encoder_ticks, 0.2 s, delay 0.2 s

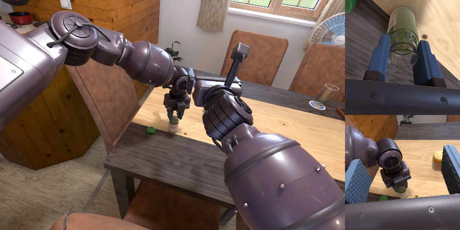R joints 112 21 -65 83 -156 27 -121, 721 297 365, 49 87 -9, 87 -49 0, 94. L joints -63 143 61 67 120 -61 90, 744 459 94, 0 0 -100, 99 -17 0, 33. Torso joints 126. Camera 414 0 587, 43 62 -66, 87 -49 10
3317,2290,1313,2987,271,2354,670,94,1337,3679,2739,2807,3409,1352,3073,33,126

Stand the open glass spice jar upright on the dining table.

3318,2291,1314,2989,271,2356,670,94,1337,3679,2739,2807,3409,1353,3073,60,126
